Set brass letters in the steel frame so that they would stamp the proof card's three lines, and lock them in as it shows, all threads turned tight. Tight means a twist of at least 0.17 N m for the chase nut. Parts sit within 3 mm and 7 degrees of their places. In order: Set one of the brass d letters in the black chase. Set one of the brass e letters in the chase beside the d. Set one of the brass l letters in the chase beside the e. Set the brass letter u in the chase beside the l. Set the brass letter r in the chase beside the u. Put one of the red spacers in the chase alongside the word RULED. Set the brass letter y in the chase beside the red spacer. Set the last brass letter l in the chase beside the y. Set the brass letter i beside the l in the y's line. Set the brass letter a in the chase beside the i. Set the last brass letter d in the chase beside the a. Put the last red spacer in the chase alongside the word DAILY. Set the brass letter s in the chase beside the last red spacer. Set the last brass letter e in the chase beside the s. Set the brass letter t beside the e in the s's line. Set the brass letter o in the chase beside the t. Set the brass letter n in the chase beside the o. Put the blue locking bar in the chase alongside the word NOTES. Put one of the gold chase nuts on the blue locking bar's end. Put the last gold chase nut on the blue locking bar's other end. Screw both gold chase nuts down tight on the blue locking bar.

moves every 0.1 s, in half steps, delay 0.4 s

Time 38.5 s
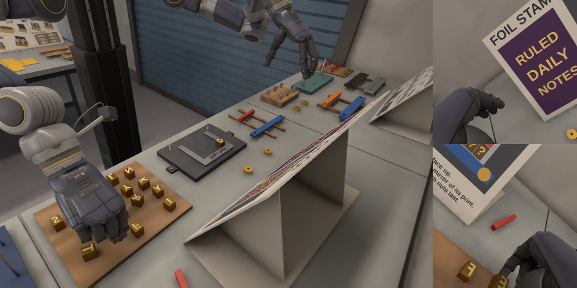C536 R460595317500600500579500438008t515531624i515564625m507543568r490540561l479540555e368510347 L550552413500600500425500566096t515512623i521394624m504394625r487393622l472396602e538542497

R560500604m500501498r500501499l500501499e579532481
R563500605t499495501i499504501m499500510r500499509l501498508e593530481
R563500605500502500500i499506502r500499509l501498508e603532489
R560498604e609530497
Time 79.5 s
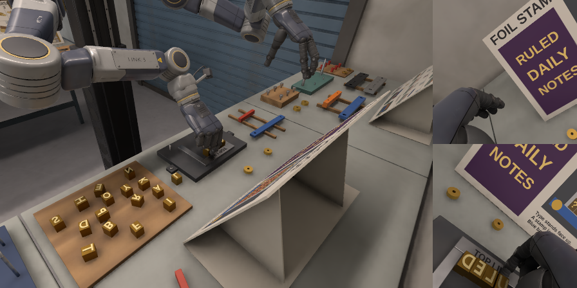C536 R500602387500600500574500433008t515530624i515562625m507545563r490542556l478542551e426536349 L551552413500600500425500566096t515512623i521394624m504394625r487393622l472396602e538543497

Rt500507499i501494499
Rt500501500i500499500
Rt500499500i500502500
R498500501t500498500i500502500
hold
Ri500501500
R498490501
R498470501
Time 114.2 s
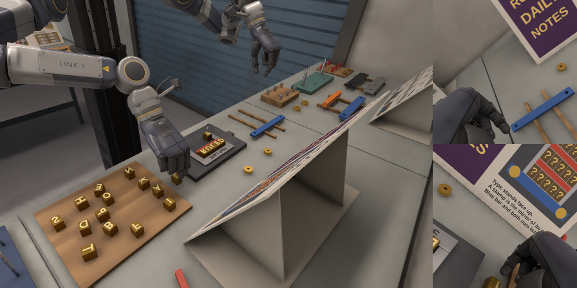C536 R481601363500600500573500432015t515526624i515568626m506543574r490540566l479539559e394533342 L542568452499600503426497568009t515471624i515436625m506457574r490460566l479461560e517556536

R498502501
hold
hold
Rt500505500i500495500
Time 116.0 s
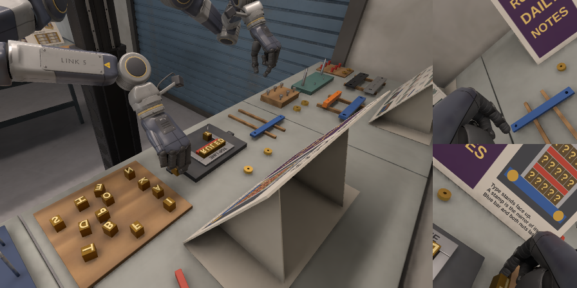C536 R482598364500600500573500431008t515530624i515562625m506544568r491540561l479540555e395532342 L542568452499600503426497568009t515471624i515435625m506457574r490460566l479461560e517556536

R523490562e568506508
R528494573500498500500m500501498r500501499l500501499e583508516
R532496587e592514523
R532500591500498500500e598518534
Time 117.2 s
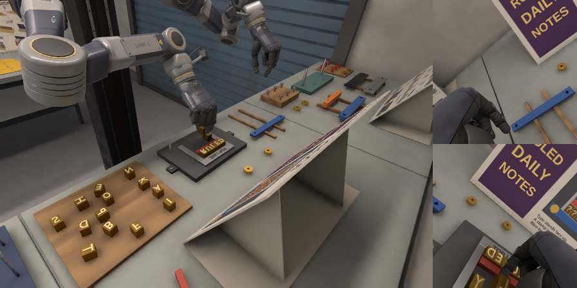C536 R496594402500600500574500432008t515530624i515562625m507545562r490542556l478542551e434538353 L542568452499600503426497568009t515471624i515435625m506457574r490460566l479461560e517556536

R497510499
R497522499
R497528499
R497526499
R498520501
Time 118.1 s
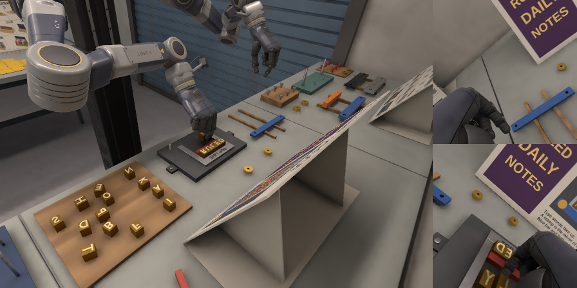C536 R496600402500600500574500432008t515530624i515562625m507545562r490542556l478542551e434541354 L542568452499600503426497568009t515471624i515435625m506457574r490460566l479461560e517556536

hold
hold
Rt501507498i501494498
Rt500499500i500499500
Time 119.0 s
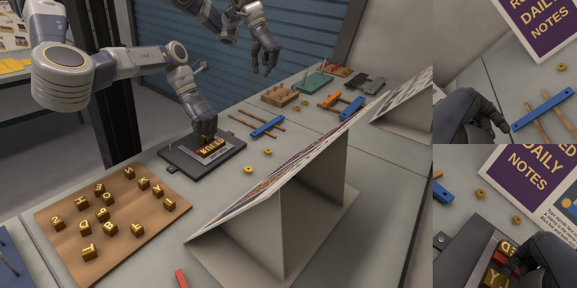C536 R497602403500600500573500432010t514529624i515563625m507545562r490542556l478542551e435541355 L542568452499600503426497568009t515471624i515435625m506457574r490460566l479461560e517556536

Ri500502500m500498507r500498506l501498505
R497490499t501499500l500498504
R497472499i500501500m500500503l501498504
R496462495m500500502r500500502l501498503
R494462487500498500500m500500502r500500502l501499503
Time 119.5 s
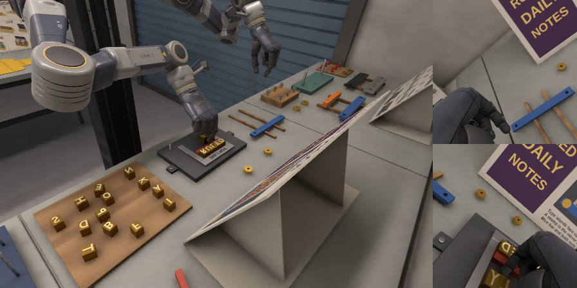C536 R497602403500600500574500432013t514527624i515566625m507544565r490541557l478541551e435541355 L542568452499600503426497568009t515471624i515435625m506457574r490460566l479461560e517556536

R489470472m500500502r500500502
R484478448m500500502r500500502e454476468
R477486427500498500500m500500502r500500502l500500501e430474460
R471494405m500500502r500500502l500500501e405476456
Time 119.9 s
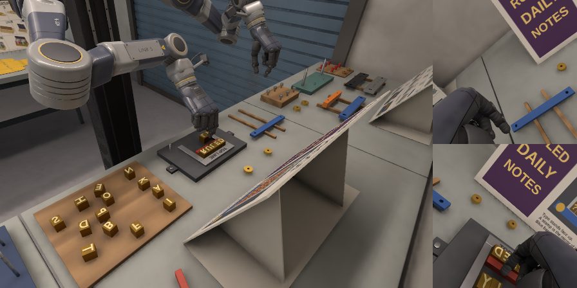C536 R497596402500600500574500432014t515526624i515568625m507543570r490540562l479538557e435540354 L542568452498600503426497568009t515471624i515435625m506457574r490460566l479461560e517556536

R468498394500498500500m500500502e392476462
R466498390500496500500m500501502e390474472
R466498390500496500500e391472480
R468498389500496500500e401476491
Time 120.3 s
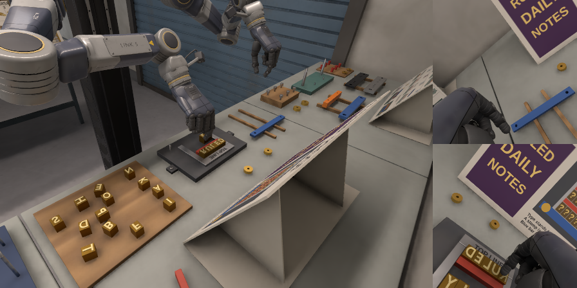C536 R494592390500600500575500434014t515526624i515568625m507543572r490540565l479538559e425535348 L542568452498600503426497568009t515471624i515435625m506457574r490460566l479461560e517556536

R470502397e415480498
R472504407499498498500e433482503
R476508421
R481514436
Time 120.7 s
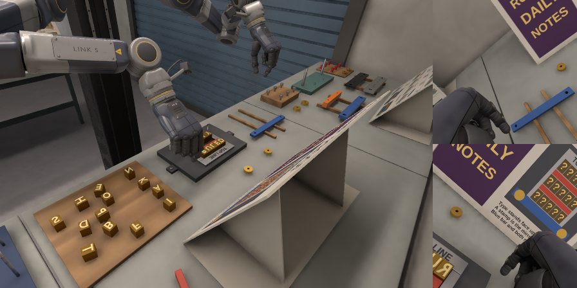C536 R487592365500600500576500436015t515526624i515568625m507543574r490540566l479539559e402529342 L542568452499600503426497568009t515471624i515435625m506457574r490460566l479461560e517556536

R485520454500498500500
R490524474
R494520487
R498508496
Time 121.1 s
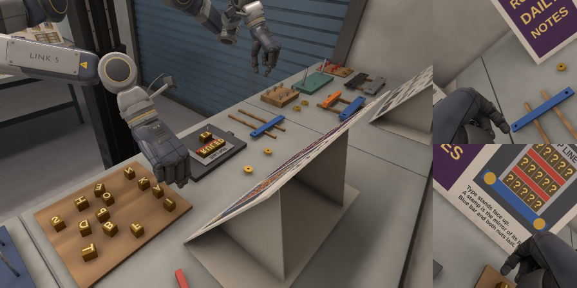C536 R481594346500600500577500437015t515526624i515568625m507543574r490540566l479539559e386526342 L542568452499600503426497568009t515471624i515435625m506457574r490460566l479461560e517556536

hold
hold
hold
hold
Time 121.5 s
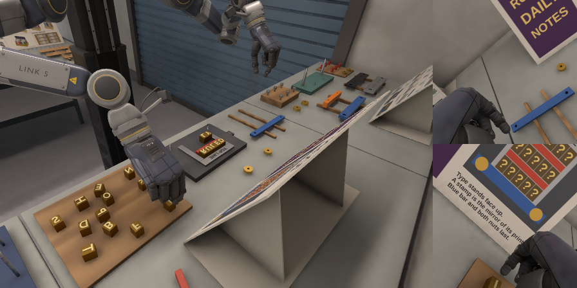C536 R480598340500600500578500437015t515526624i515568625m507543574r490540566l479539559e383527343 L542568452499600503426497568009t515471624i515435625m506457574r490460566l479461560e517556536

R499498503
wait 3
R498512501500502500500
R500524500
R500526500500502500500e507516501
R498520501e504508500
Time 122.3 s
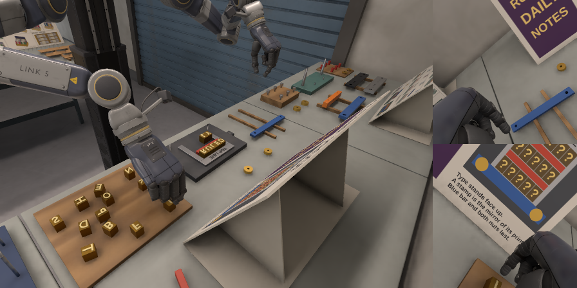C536 R480598340500600500578500437015t515526624i515568625m507543574r490540566l479539559e383528343 L542568452499600503426497568009t515471624i515435625m506457574r490460566l479461560e517556536

R496510502
hold
R498500501
hold
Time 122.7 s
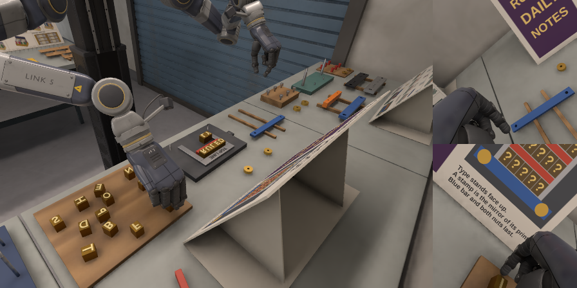C536 R480603340500600500577500436015t515526624i515568625m507543574r490540566l479539559e384530343 L542568452499600503426497568009t515471624i515435625m506457574r490460566l479461560e517556536

Rt500503500i500497500
Rt500504500i500496500
Ri500496500
Rt500503500i500497500
Ri500497499
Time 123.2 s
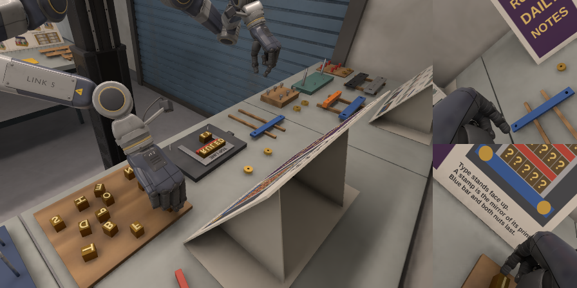C536 R480604340500600500577500436015t515526624i515568625m507543574r490540566l479539559e384531343 L542568452499600503426497568009t515471624i515435625m506457574r490460566l479461560e517556536

Rt500508498i501492498m500500497r500500498l500501498
Rt501513496i502487496r500500497l501500497
Rm500500497r500500497l501501497
R498494501t501513496i502487496m500500497r500500497l501501497
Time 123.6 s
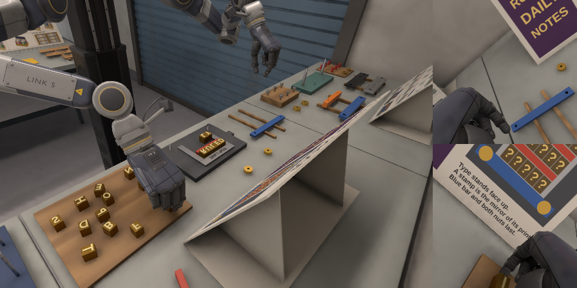C536 R480604340500600500577500436010t515529624i515564625m507543574r490540566l479539559e384531343 L542568452499600503426497568009t515471624i515435625m506457574r490460566l479461560e517556536

R498478501m500500497r500500497
R499462503m500500497r500500497l500500498
R501458511m500500497r500500497l500500498
R502462519
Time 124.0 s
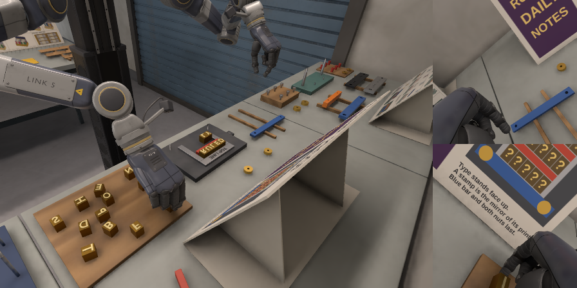C536 R480604340500600500577500436007t515531624i516563625m507544571r490540563l479539556e384531343 L542568452499600503426497568009t515471624i515435625m506457574r490460566l479461560e517556536

R507470534m500500497r500501497l500501498e515484495
R511478552500502500500e526494494
R514484573m500500497e542504496
R518490591500502500500m500501498r499501499l500501499e556514496
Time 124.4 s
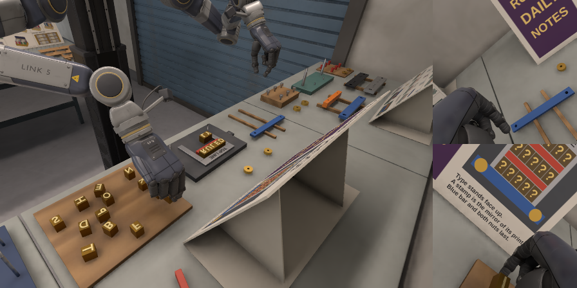C536 R480596342500600500577500436007t515531624i516563625m507544567r490540559l479540553e383528343 L542568452499600503426497568009t515471624i515435625m506457574r490460566l479461560e517556536

R523494606500502500500e576518498
R526498618500504500500e597526503
R526500622r500502499e610528513
R525500621500502500500e615526524
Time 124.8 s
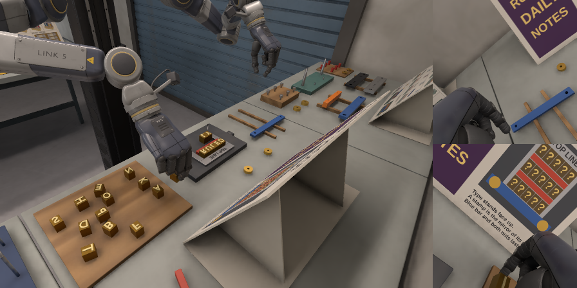C536 R483592354500600500576500435007t515531624i516563625m507544564r490541557l479541552e388526342 L542568452499600503426497568009t515471624i515435625m506457574r490460566l479461560e517556536

R522500609500502500500e607526531
R517504594e592526536
R512510567e565520529
R506514541e539514522
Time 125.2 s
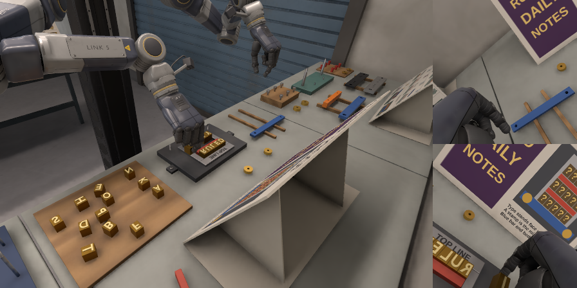C536 R489592380500600500575500434008t515531624i516563625m507545563r490543556l478542551e408531343 L542568452499600503426497568009t515471624i515435625m506457574r490460566l479461560e517556536

R501510517
R499504503500502500500
hold
hold
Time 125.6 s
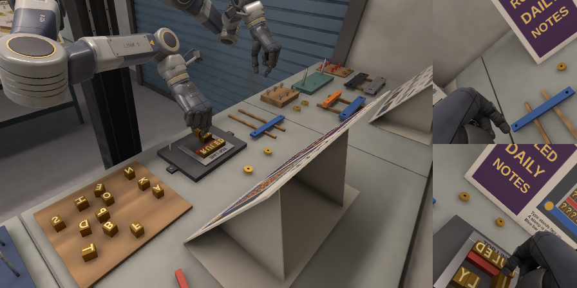C536 R493593398500600500574499433008t515531624i516563625m507545563r490543556l478542551e428537350 L542568452499600503426497568009t515471624i515435625m506457574r490460566l479461560e517556536

hold
hold
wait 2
R497498499
hold
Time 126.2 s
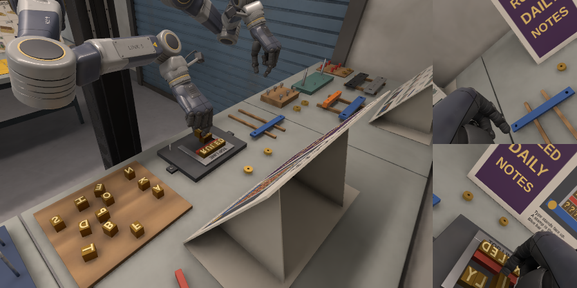C536 R493595399500600500574500433008t515531624i516563625m507545563r490543556l478542551e430538351 L542568452499600503426497568009t515471624i515435625m506457574r490460566l479461560e517556536

hold
R496512502500502500500
R495524503502504499500
R496528502
R498526501
R498520501
R499512503500500500500
R500504504
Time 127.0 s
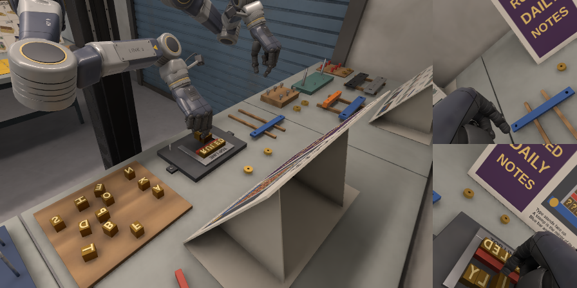C536 R493597399500600500573500432008t515531624i516563625m507545563r490543556l478542551e430540352 L542568452499600503426497568009t515471624i515435625m506457574r490460566l479461560e517556536

R500500504e508496503
Re507492501
hold
hold
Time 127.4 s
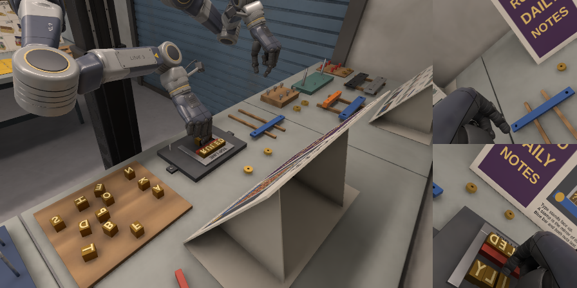C536 R493602399500600500573500431008t515531624i516563625m507545563r490543556l478542551e430542352 L542568452499600503426497568009t515471624i515435625m506457574r490460566l479461560e517556536

Rt501506498i501493498
Rt500499500i500499500
Rt500499500i500502500
Rt500498500i500503500
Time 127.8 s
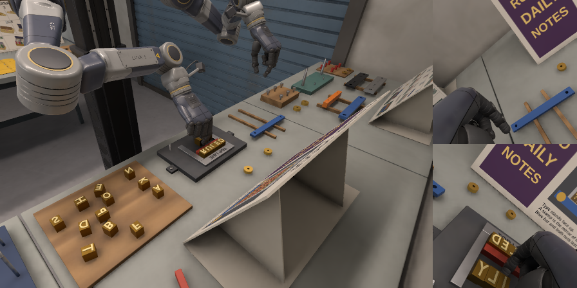C536 R494602400500600500573500431009t515530624i515563625m507545563r490543556l478542551e431541353 L542568452499600503426497568009t515471624i515435625m506457574r490460566l479461560e517556536

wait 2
R497490499t500499500m500499503r500499502l500499501
R497470499t500498500i500501500m500500506r500496503l501497503
R496458495m499500506r500499505l501498505
R491462485500502500500i500501500m499500503r500499503
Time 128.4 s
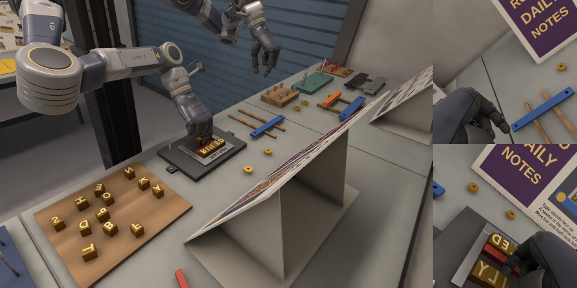C536 R494602400500600500573500431012t515528624i515566625m507545563r490543556l478542551e431541353 L542568452499600503426497568009t515471624i515435625m506457574r490460566l479461560e517556536

R485472467500504500500m500500502r500501505l500500502
R476480449500506500500m500500502l500500502e452482474
R467488429500508500500m500500502e432478468
R458494411500510500500m500500502r500500502l500500502e410478467
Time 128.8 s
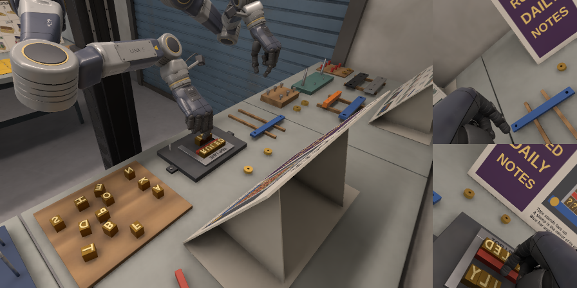C536 R493596399500600500572500431014t515527624i515567625m506544569r490541560l479539555e431540352 L542568452499600503426497568009t515471624i515435625m506457574r490460566l479461560e517556536

R452498397500514500500m500500502l500500502e397480473
R448498389500516500500m500500502e390482481
R451500395500514500500m500500502r500499501l501500502e398480490
R457504408500512500500e416486500
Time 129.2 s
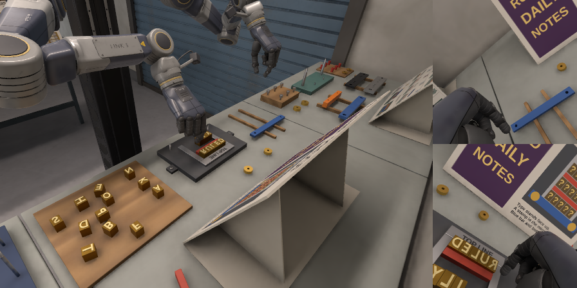C536 R488592386500600500569500427015t515526624i516568625m506544571r490541564l478539557e420536347 L542568452498600503426497568009t515471624i515435625m506457574r490460566l479461560e517556536

R464508424500510500500m500500501e435490504
R471514438500508500500e450498506
R479518455498506501500e467502504
R486524471e482508504
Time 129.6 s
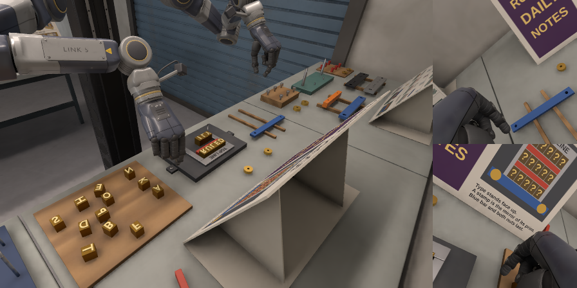C536 R478592363500600501561500420014t515526624i516568625m507544573r490541566l479539559e397531342 L542568452499600503426497568009t515471624i515435625m506457574r490460566l479461560e517556536

R493520486499502498500e493508503
R496510495
hold
hold
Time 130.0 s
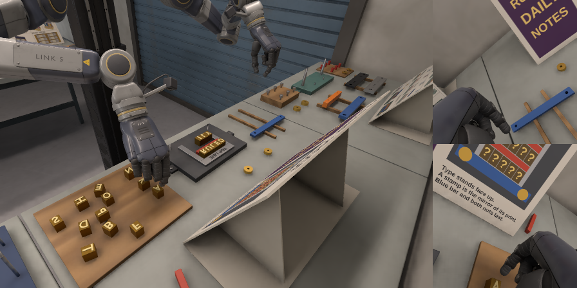C536 R472596351500600500556501417014t515526624i516568625m507544574r490540566l479539560e385530343 L542568452499600503426497568009t515471624i515435625m506457574r490460566l479461560e517556536

hold
hold
hold
R501498502
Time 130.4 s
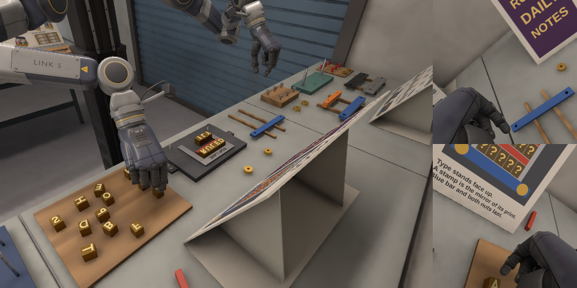C536 R472598349500600500556500417014t515526624i516568625m507544574r490540566l479539560e384531343 L542568452499600503426497568009t515471624i515435625m506457574r490460566l479461560e517556536

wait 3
R498512501
R501522502
R501524502
R498520501
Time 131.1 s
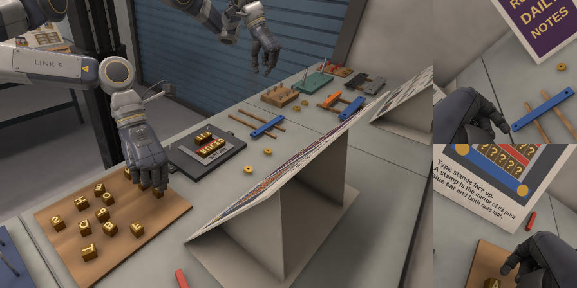C536 R472598349500600500556500417014t515526624i516568625m507544574r490540566l479539560e384531343 L542568452499600503426497568009t515471624i515435625m506457574r490460566l479461560e517556536

R498510501
hold
hold
hold
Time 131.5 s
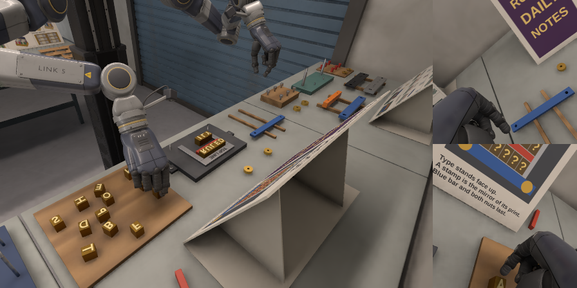C536 R472602350500600500556500417014t515526624i516568625m507544574r490540566l479539560e385534344 L542568452499600503426497568009t515471624i515435625m506457574r490460566l479461560e517556536

R498500501t501503500i500496500
hold
hold
Rt500503500i500497500
Rt500501500i500497499l500500499
